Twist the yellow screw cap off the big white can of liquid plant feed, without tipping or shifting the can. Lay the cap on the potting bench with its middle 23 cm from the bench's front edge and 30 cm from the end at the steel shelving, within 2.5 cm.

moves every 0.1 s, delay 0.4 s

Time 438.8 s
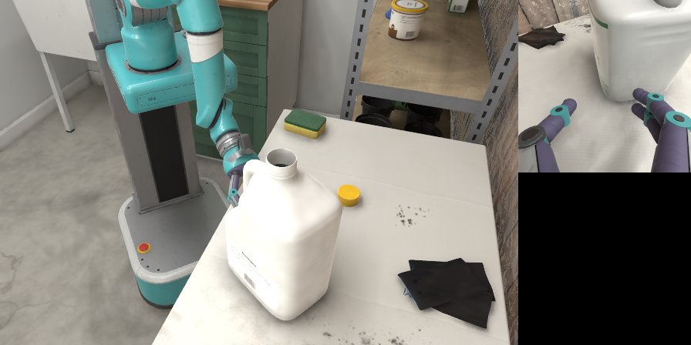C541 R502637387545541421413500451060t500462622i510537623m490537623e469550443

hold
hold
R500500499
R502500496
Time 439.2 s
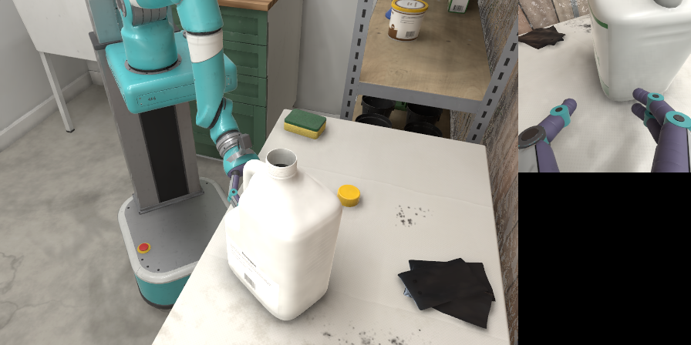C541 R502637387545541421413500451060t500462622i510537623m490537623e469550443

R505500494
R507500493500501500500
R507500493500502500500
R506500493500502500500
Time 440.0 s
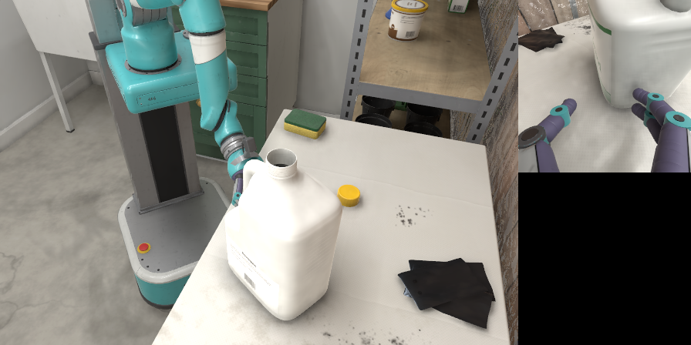C541 R504637384544541420412500452060t500462622i510537623m490537623e470550443

R514500495500504500500
R514500494499504500500i500495501
R514500494499503500500i500492501
R514500494500503500500i500489501
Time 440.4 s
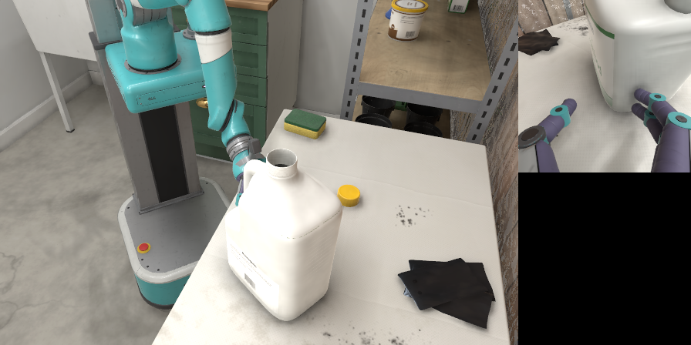C541 R506637383540541418410500457062t500462622i510539622m490537623e472551445

R514499495500502500500i500485501
R513500495500502500500i500482501
R511500496500501500500i500479501
R509500496500500501500i500477501
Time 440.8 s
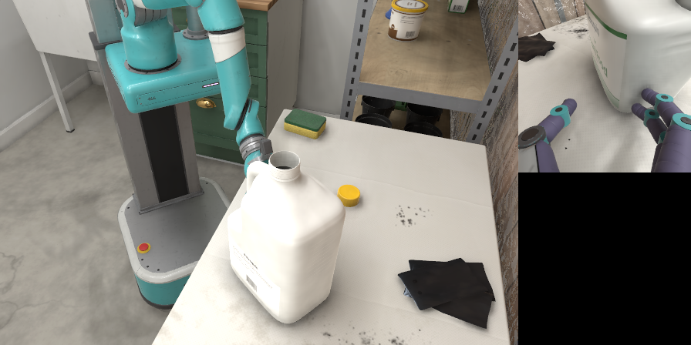C541 R511637382532541414406500465065t500462622i510547622m490537623e478553448

R507500496499499501500i500475501
Ri500474500
R505499497500498500500i500474499
Ri500476498
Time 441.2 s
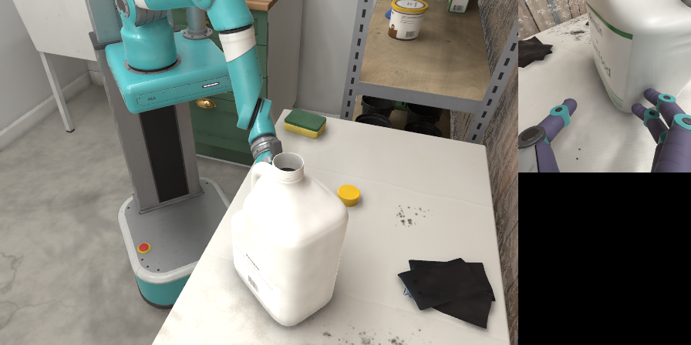C541 R514637382527541413404501470065t500462622i510547622m490537623e480554450

Ri500480498
hold
R500501499i500506501
Ri500515502
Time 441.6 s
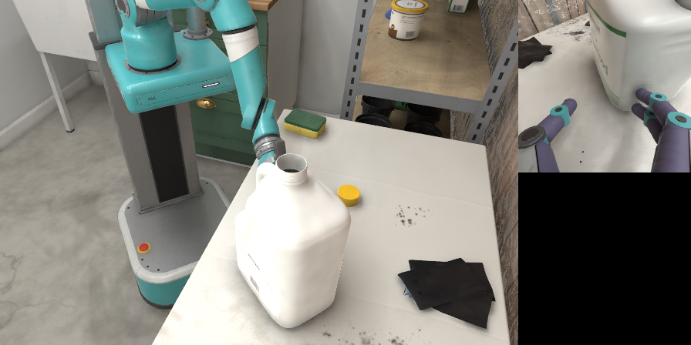C541 R515637381526541413404500471061t500462622i510538623m490537623e480555450

Ri500516501
Ri500515501
Ri500515501
Ri500515501
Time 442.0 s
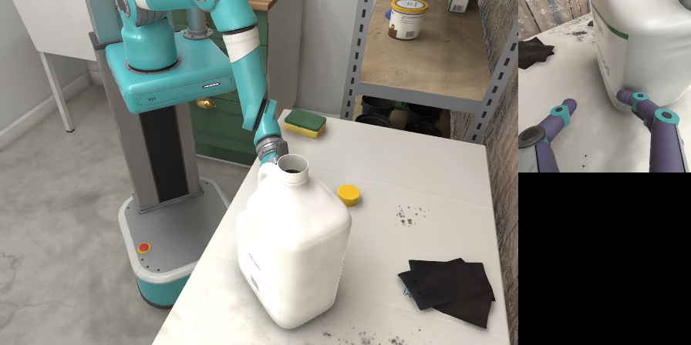C541 R516637381528541413405500470052t500462622i510520622m490537623e480555450

Ri500516500
Ri500517500
Ri500517500
Ri500516500
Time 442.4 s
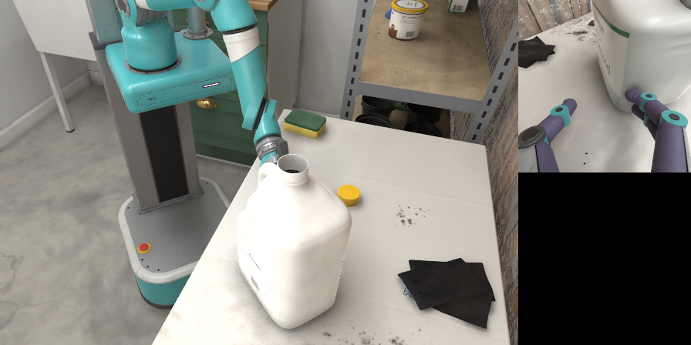C541 R516637381528541413405500469056t500462622i510529622m490537623e480555450

Ri500516500
hold
Ri500511500
Ri500503501
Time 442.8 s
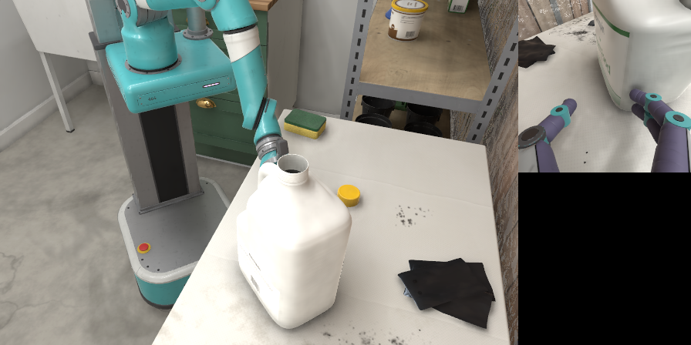C541 R516637381528541413405500470059t500462622i510533622m490537623e480555450

Ri500499501
R500500499i500495501
R501500500i500493501
R501500500i500491501
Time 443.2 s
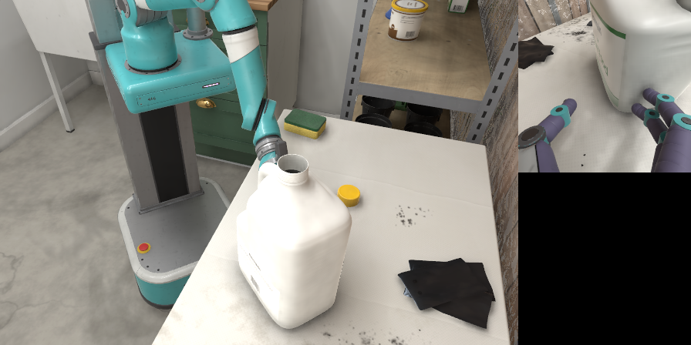C541 R515637381527541413405500470066t500462622i510548622m490537623e480555450

Ri500489501
R500500501i500487501
R498500503i500487500
R495499508i500488500
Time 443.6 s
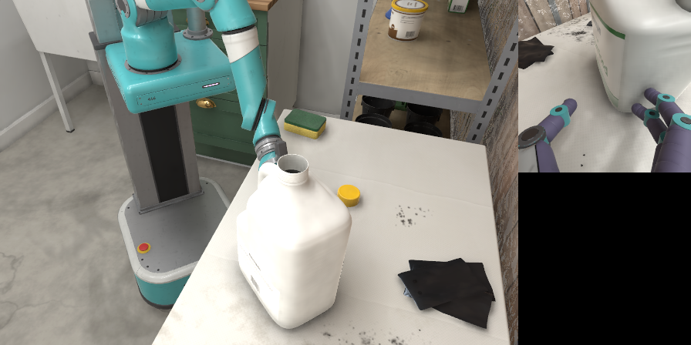C541 R515637381527541413405500470066t500462622i510548623m490537623e480555450

R491496513i500495500
R489490519i500501500
R487483524i500503500
R485477525
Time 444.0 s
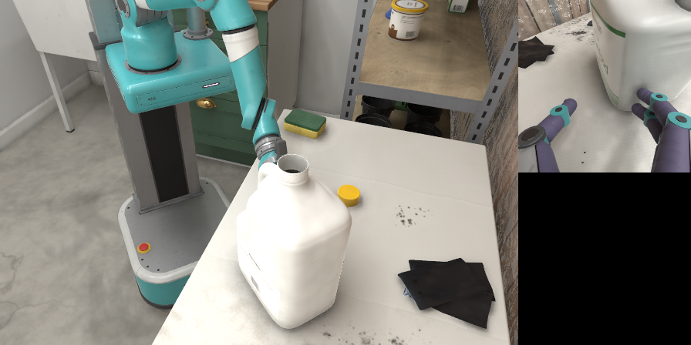C541 R515637382528541413405500470060t500462622i510536623m490537623e480554450

R485471524i500502500
R488470521
R491473517
R493480512
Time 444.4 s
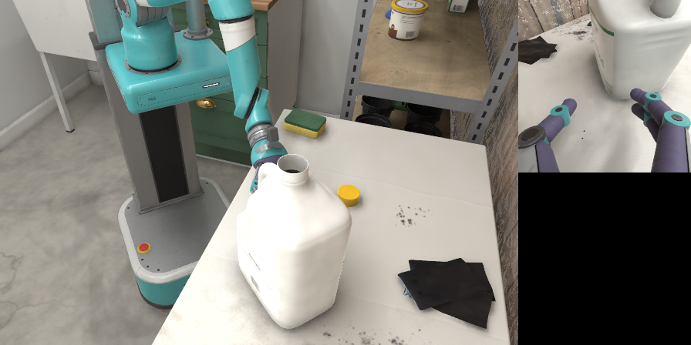C541 R510632390528541413405500469060t500462622i510535623m490537623e479545454

R495487507
R498493504
R499497502
R500499500
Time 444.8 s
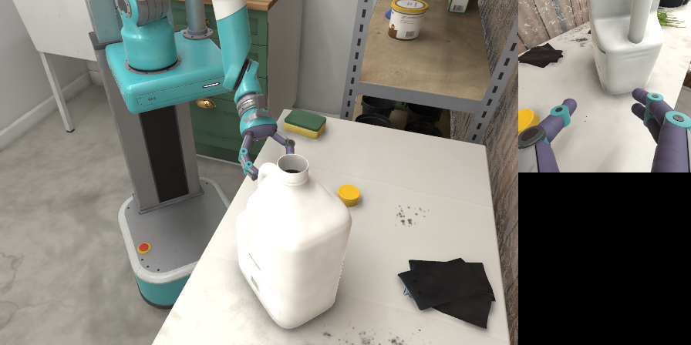C541 R505621399528541413405500469060t500462622i510536623m490537623e475533461

hold
hold
hold
hold
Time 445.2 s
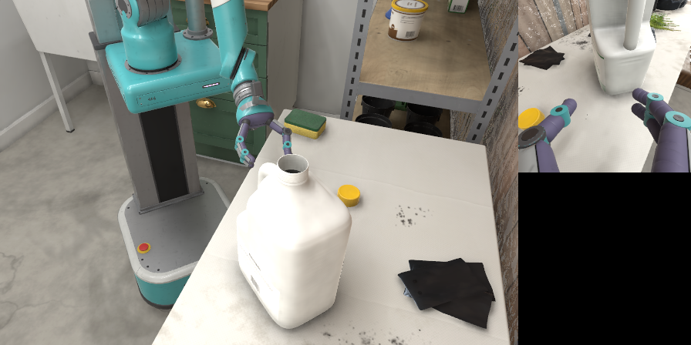C541 R504618400528541413405500469060t500462622i510536623m490537623e474532462

hold
hold
hold
hold
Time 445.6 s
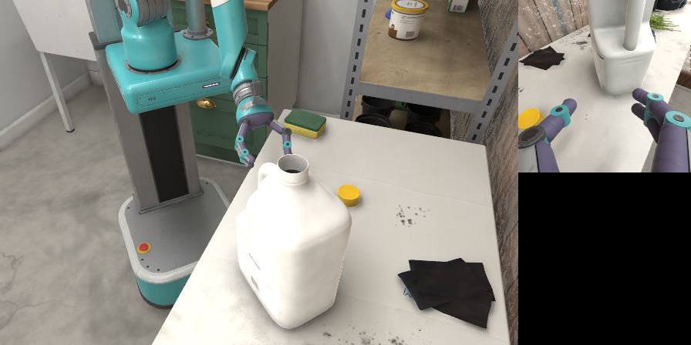C541 R504618400528541413405500470060t500462622i510536623m490537623e474532462

hold
hold
hold
hold
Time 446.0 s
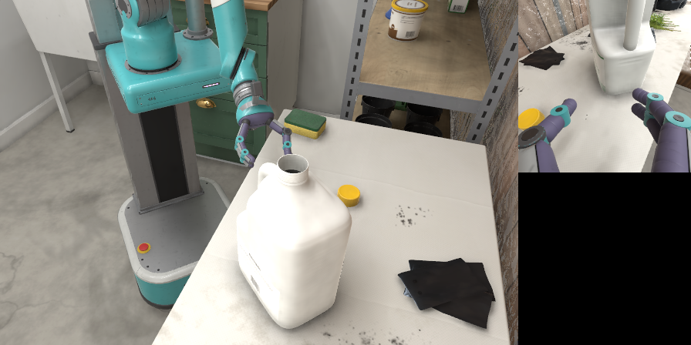C541 R504618400528541413405500470060t500462622i510536623m490537623e474532462

hold
hold
hold
hold
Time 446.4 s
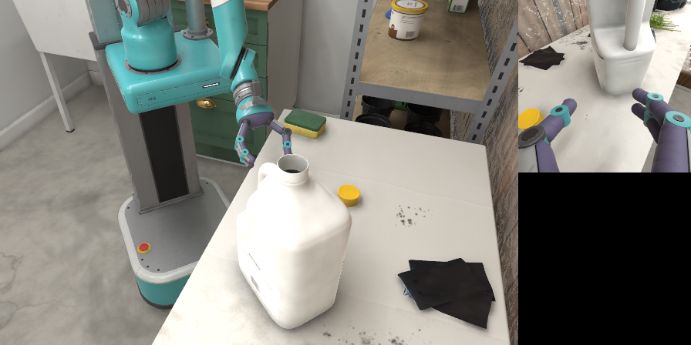C541 R504618400528541413405500470060t500462622i510536623m490537623e474532462

hold
hold
hold
hold
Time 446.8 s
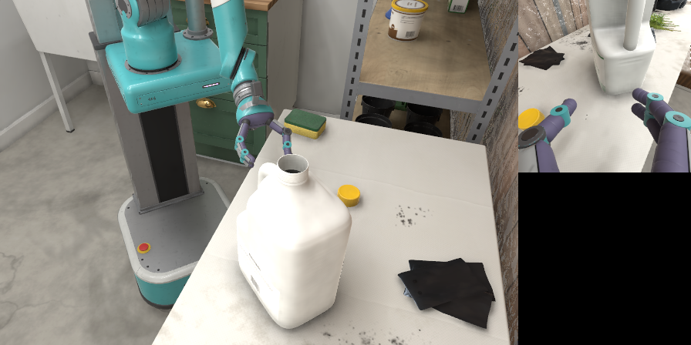C541 R504618400528541413405500470060t500462622i510536623m490537623e474532462

hold
hold
hold
hold
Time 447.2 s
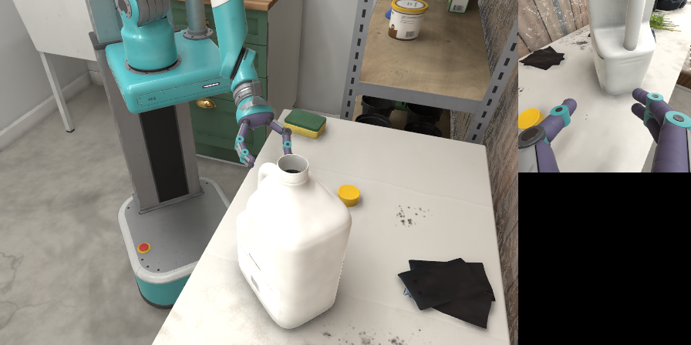C541 R504618400528541413405500470060t500462622i510536623m490537623e474532462

hold
hold
hold
hold
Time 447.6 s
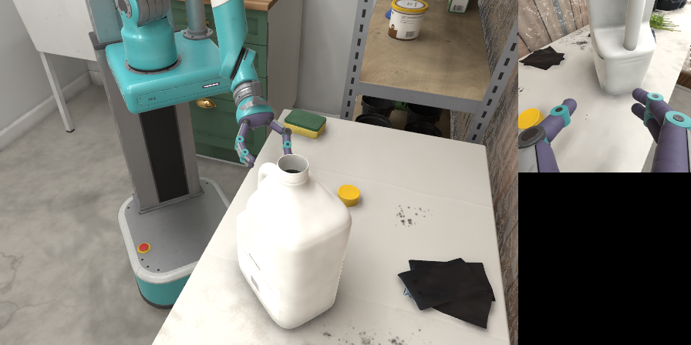C541 R504618400528541413405500470060t500462622i510536623m490537623e474532462

hold
hold
hold
hold
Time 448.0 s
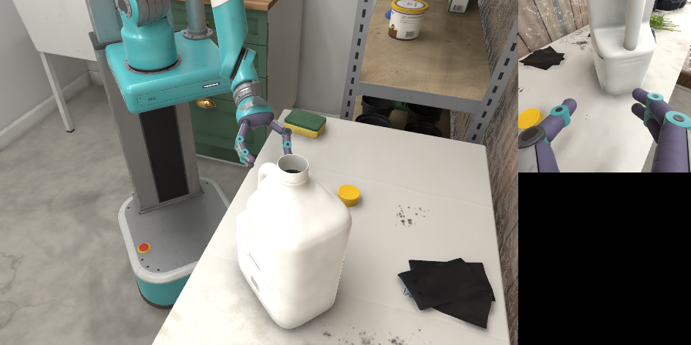C541 R504618400528541413405500470060t500462622i510536623m490537623e474532462

hold
hold
hold
hold
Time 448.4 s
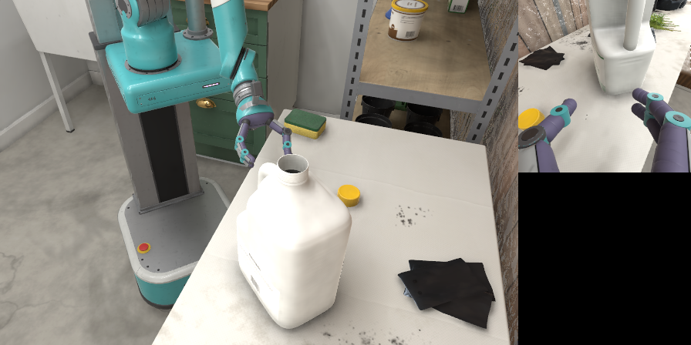C541 R504618400528541413405500470060t500462622i510536623m490537623e474532462

hold
hold
hold
hold
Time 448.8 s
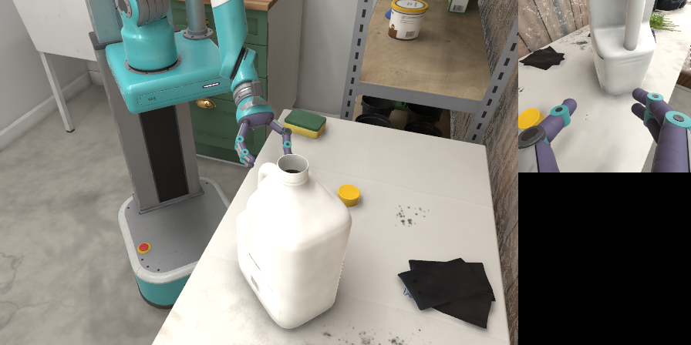C541 R504618400528541413405500470060t500462622i510536623m490537623e474532462

hold
hold
hold
hold
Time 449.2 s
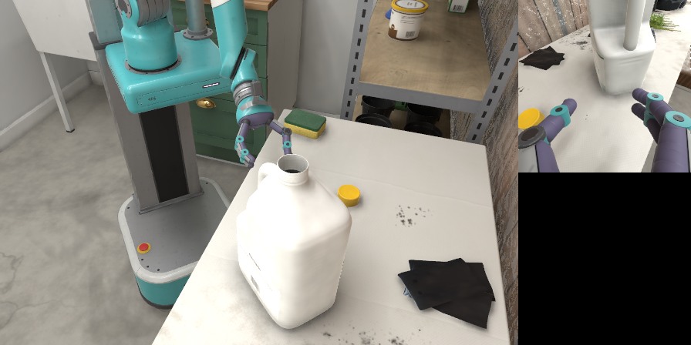C541 R504618400528541413405500470060t500462622i510536623m490537623e474532462

hold
hold
hold
hold
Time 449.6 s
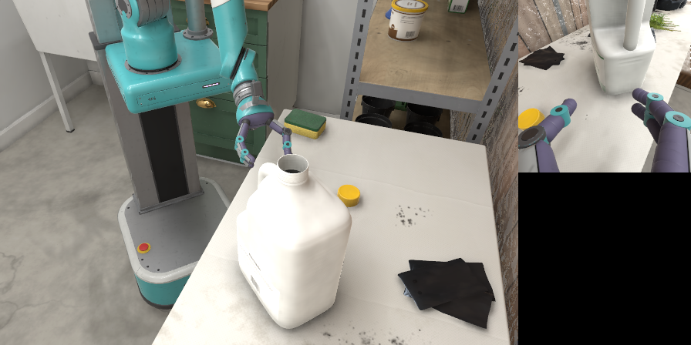C541 R504618400528541413405500470060t500462622i510536623m490537623e474532462

hold
hold
hold
hold
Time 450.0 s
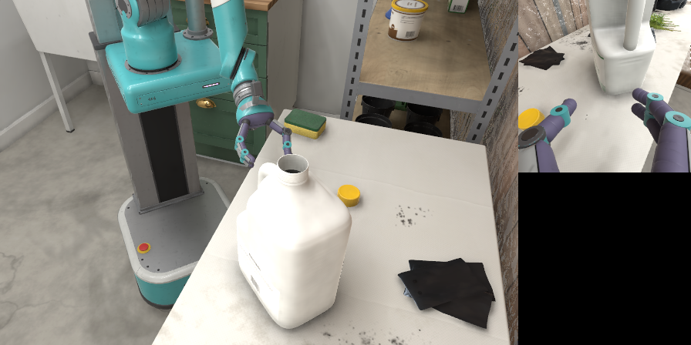C541 R504618400528541413405500470060t500462622i510536623m490537623e474532462

hold
hold
hold
hold
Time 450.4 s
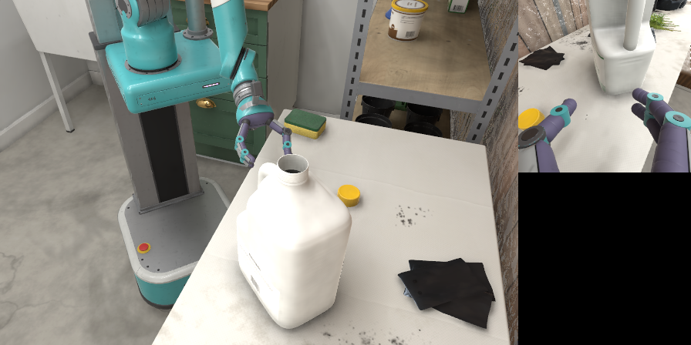C541 R504618400528541413405500470060t500462622i510536623m490537623e474532462

hold
hold
hold
hold
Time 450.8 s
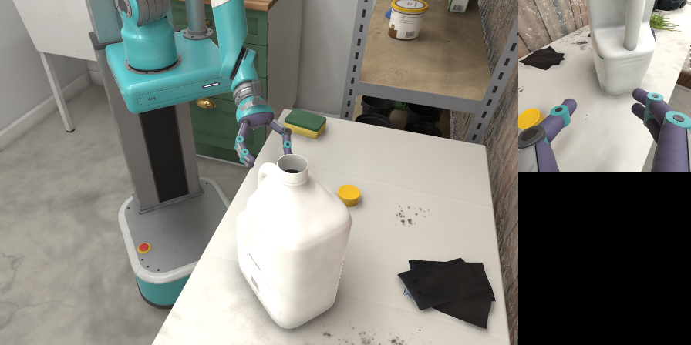C541 R504618400528541413405500470060t500462622i510536623m490537623e474532462

hold
hold
hold
hold
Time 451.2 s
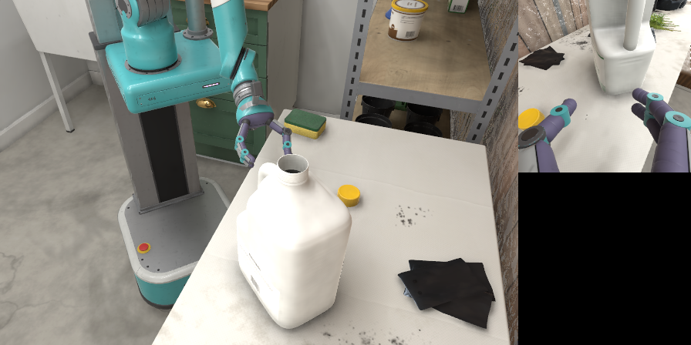C541 R504618400528541413405500470060t500462622i510536623m490537623e474532462

hold
hold
hold
hold
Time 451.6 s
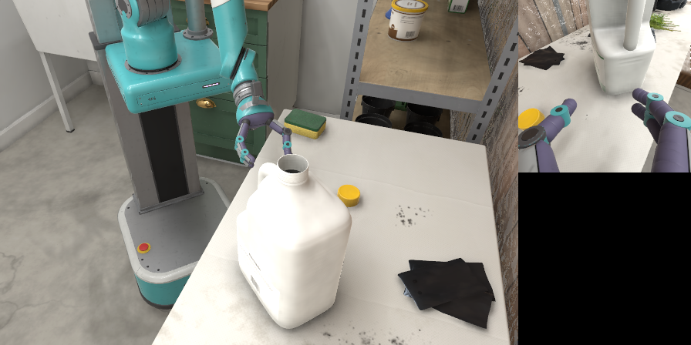C541 R504618400528541413405500470060t500462622i510536623m490537623e474532462

hold
hold
hold
hold
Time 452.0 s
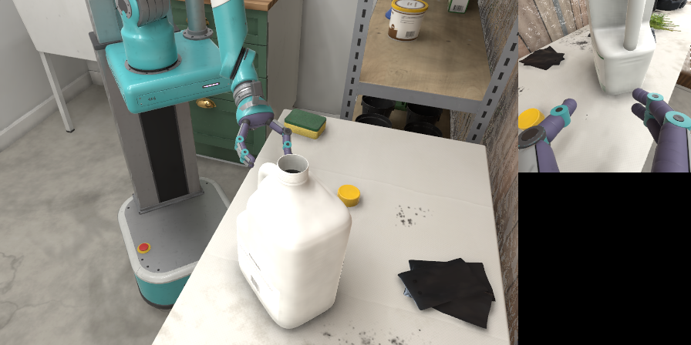C541 R504618400528541413405500470060t500462622i510536623m490537623e474532462

hold
hold
hold
hold
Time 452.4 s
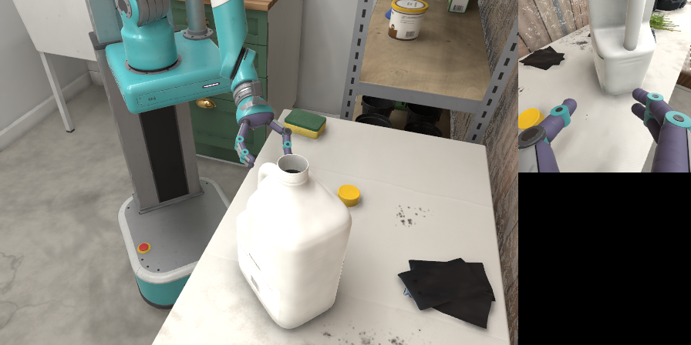C541 R504618400528541413405500470060t500462622i510536623m490537623e474532462

done
